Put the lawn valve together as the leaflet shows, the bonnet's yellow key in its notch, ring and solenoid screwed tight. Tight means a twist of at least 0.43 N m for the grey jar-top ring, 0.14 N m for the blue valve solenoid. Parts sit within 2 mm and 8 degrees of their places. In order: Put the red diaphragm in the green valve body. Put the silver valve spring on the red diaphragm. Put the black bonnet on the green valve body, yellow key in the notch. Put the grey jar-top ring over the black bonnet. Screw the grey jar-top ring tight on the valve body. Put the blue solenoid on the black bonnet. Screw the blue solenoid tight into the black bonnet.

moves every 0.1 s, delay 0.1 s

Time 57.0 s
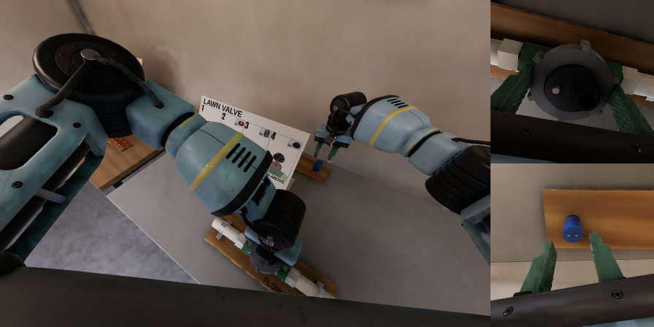C548 R575614362500600500408500538040e595553287 L512619276501600500583499444086e452523302 E505548

L498501500501543500500
L498501500501552501500e501501500
L498501501501554501500
L498501501501554501500e500498500
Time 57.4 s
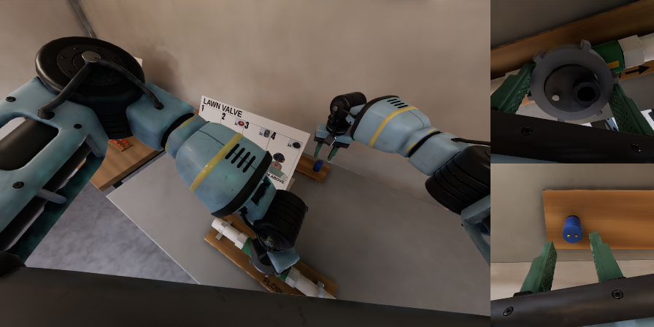C548 R575614361500600500408500538040e595553287 L513619276501600499535499406086e452524302 E505548

L498501501501554501500
L498501502501555501500
L498501502502555500500e500500500
L498501503502554500500
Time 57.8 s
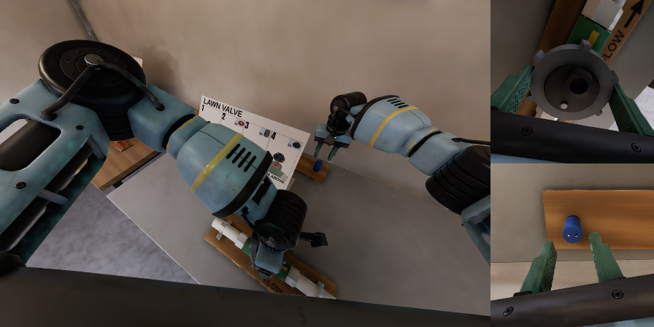C548 R575614361500600500408500538040e595553287 L513619275501600499456499410086e452525303 E505548

L498501503502554500500
L498501503502554500500e500500500
L499501503502554499500
L499501504501554499500e499500500
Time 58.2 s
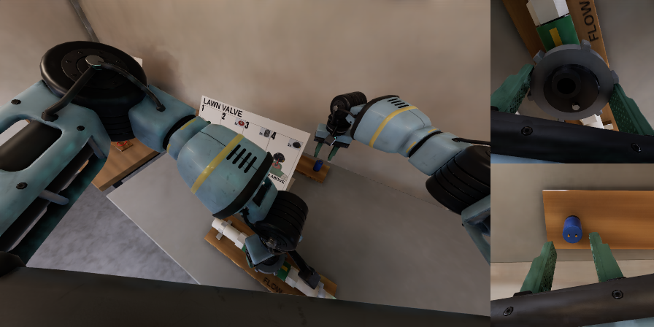C548 R575613361500600500408500538040e595553287 L512619275499600499405499470086e452525303 E505548

L500501504501554499500e499500500
L500501504501554499500e499500500
L500501503501554499500e499500500
L501501503500554499500
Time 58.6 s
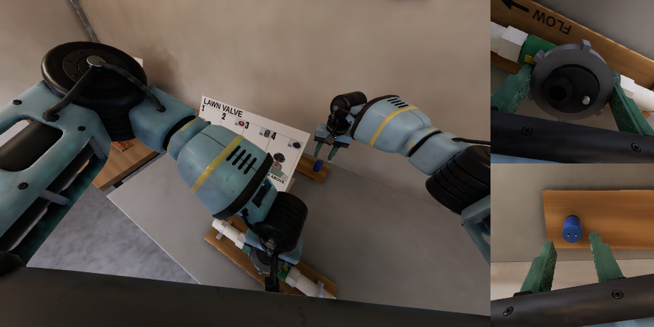C548 R575614362500600500408500538040e595554287 L512619275499600500418499557086e452525303 E505548

L501501503500555499500
L501501503500555499500e499499500
L501501502500554499500
L502501502500554499500
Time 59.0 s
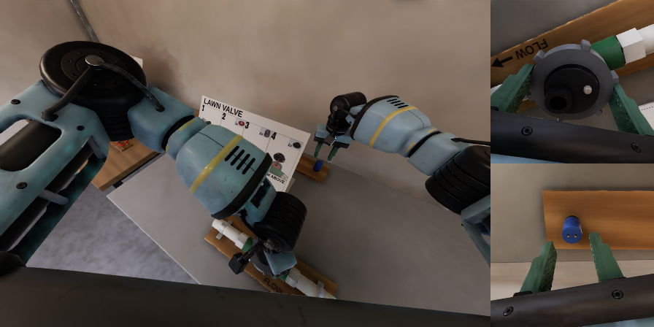C548 R575614361500600500408500538040e595553287 L512619275500600500474500597086e452525303 E505548

L502501501500551499500
L502501501500532500500
L501501501500512500500
hold
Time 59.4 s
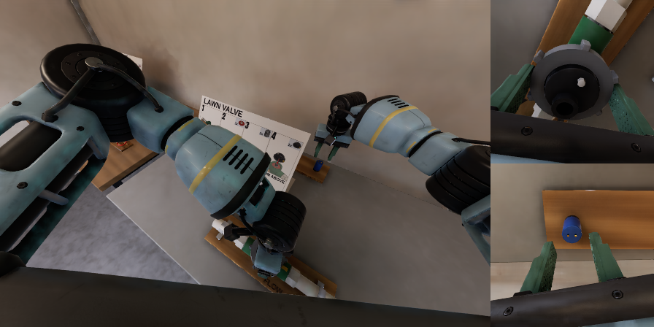C548 R575614361500600500408500538040e595553287 L512619276500600500531500595086e451526303 E505548

hold
L501501500500500500521
hold
hold
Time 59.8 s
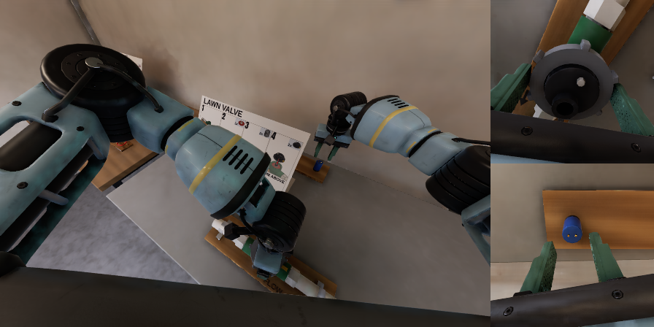C548 R575614361500600500408500538040e595553287 L512619276500600500532500595099e451526303 E505548

hold
L500499500500496500500
L500499500499478500500e501497499
L501500500499458499500
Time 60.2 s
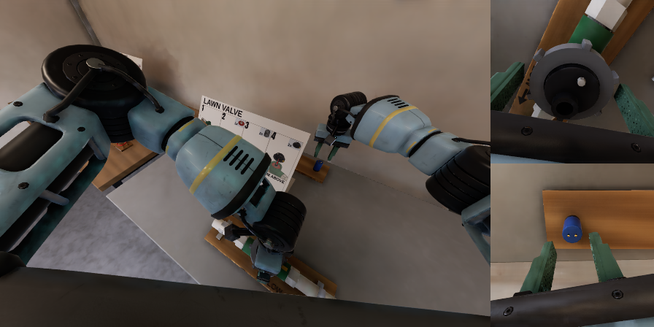C548 R575614361500600500408500538040e595553287 L512619276500600500519500598107e451525303 E505548

L501500500500448499500
L500500500500447500500
L500500500500447500500e500498500
L500500500500446500500
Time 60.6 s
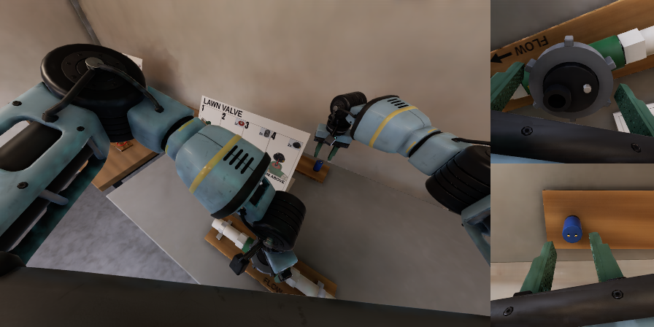C548 R575614361500600500408500538040e595553287 L512619276500600500443500582107e451525303 E505548

L500500500500447500500
L500500500500447500500e500499500
L500500500499446500500
L500500500500446499500e501497499
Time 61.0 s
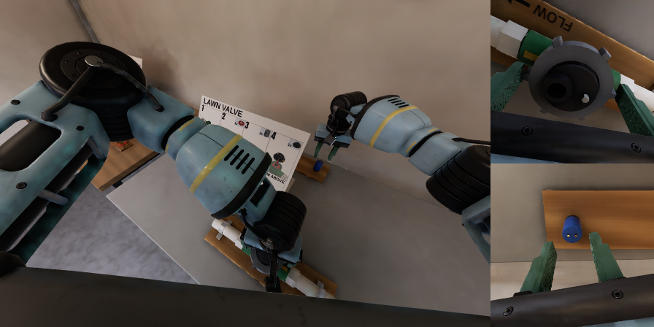C548 R575613361500600500408500538040e595553287 L512619276500600500404500526107e452525303 E505548

L500500500500447499500
L500500500500447500500
L500500501499446500500
L500500500500446500500e502497499
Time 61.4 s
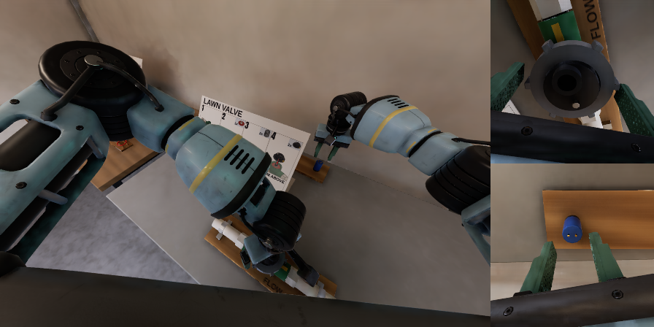C548 R575614361500600500408500538040e595553287 L512619276500600500420500440107e451525303 E505548

L500500500500447500500
L500500500500447500500
L500500501500447500500
L500500500500447500500e502497499
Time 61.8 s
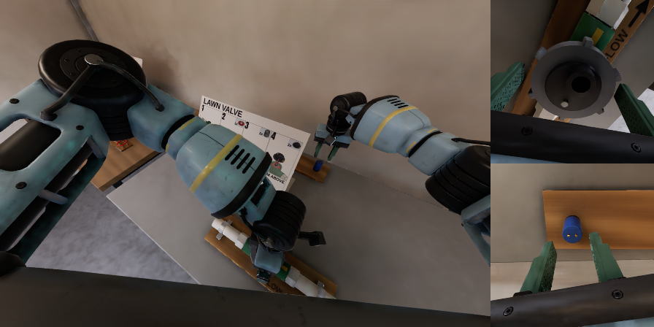C548 R575614361500600500408500538040e595553287 L512619276500600500478500402107e452525303 E505548

L500500500500446500500
L500500500500447500500
L500500500500447499500
L500500500500447499500e501497499
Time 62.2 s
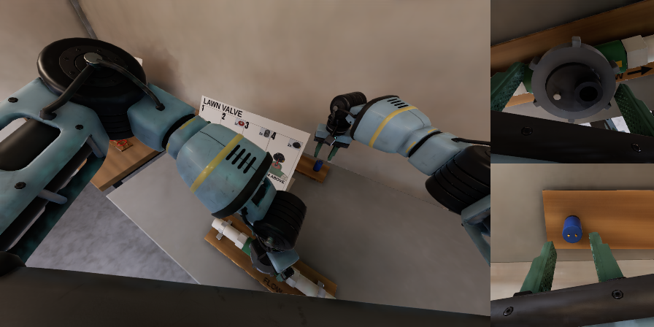C548 R575614361500600500408500538040e595553287 L512619276500600500555500416107e452524303 E505548

L500500500500446500500
L500500500500446500500
L500500500499447500500e501497499
L500500500499451500500
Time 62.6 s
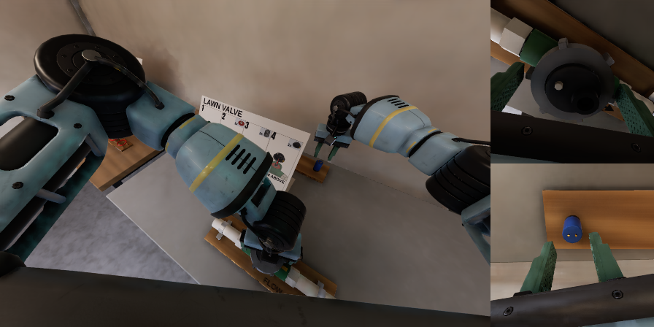C548 R575614362500600500408500538040e595553287 L512619276500600500600500491107e452523302 E505548

L500500500500469500500
L500500499500489500500
hold
hold
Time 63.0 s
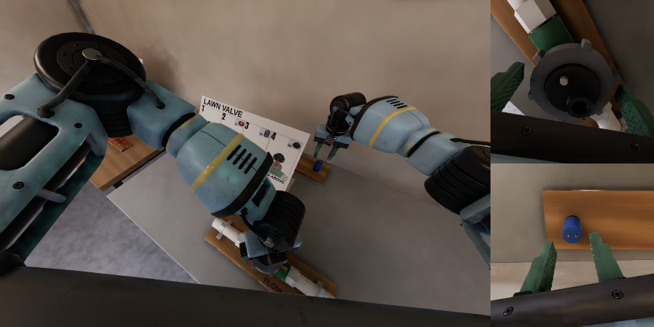C548 R575614362500600500408500538040e595554287 L512619276500600500598500520107e453523302 E505548

L500500500500500500460
L500500500500500500460
L500500500500500500460
L500500500500500500460
L500500500500500500490
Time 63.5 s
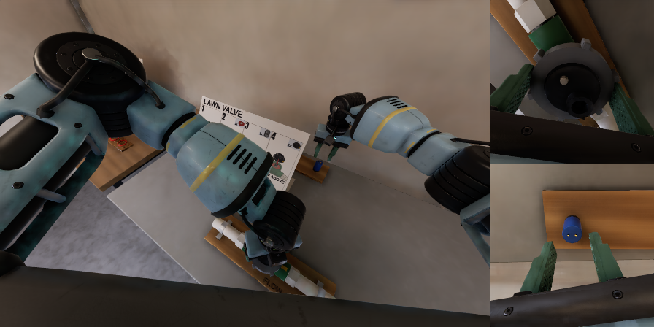C548 R575614362500600500408500538040e595554287 L512619276500600500598500520086e453523302 E505548

L500500500500500500490
L500500500500504500490
L500500500500522500500
L500500500500542500500
